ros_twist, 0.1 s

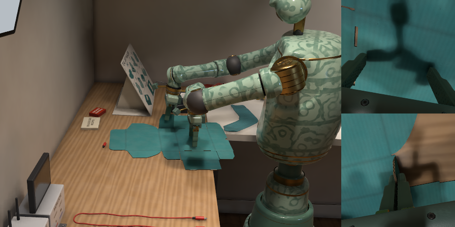R 576 -96 58, 16 6 -99, 40 -92 1, 2. L 419 8 24, 0 2 -100, 40 -92 -1, 101. Base. Camera -39 1783 874, 28 -88 -37, -95 -32 4

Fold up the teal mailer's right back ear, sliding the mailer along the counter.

right_twist: {linear: {x: -0.044, y: 0.121, z: 0.000}, angular: {x: 0.00, y: 0.00, z: 0.05}}
right_gripper: {position: 0.000}
left_twist: {linear: {x: -0.050, y: 0.100, z: -0.004}, angular: {x: 0.00, y: 0.00, z: 0.00}}
left_gripper: {position: 0.101}
cmd_vel: {linear: {x: 0.000, y: 0.000}, angular: {z: 0.00}}
